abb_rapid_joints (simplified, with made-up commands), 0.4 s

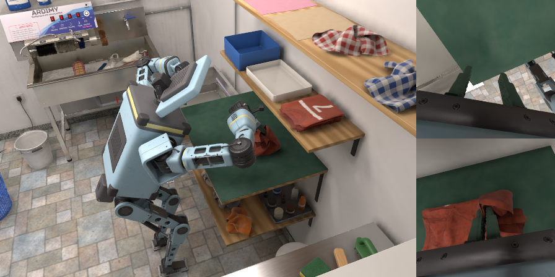R joints 136 35 -97 111 63 -79 -100, 591 -128 1008, 65 -1 -76, 1 -100 2, 5. L joints 146 82 -95 141 -72 100 -160, 317 333 982, 1 0 -100, -64 -77 -1, 50. Torso joints 365. Base. Camera -57 -1349 2092, 22 74 -64, 95 -32 -5
T_ROB_R: MoveAbsJ [136.4,34.5,-97.0,111.5,63.2,-79.5,-100.4], v10, fine, tool0;
T_ROB_R: g_MoveTo 5.0;
T_ROB_L: MoveAbsJ [145.6,82.3,-94.7,140.6,-72.1,100.2,-160.3], v10, fine, tool0;
T_ROB_L: g_MoveTo 50.2;
Set_torso [364.7];
Set_base [0.0,0.0,0.0];

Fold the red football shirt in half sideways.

T_ROB_R: MoveAbsJ [135.2,24.4,-95.8,105.5,64.5,-83.1,-95.7], v150, fine, tool0;
T_ROB_R: g_MoveTo 6.7;
Set_base [0.1,0.1,0.0];
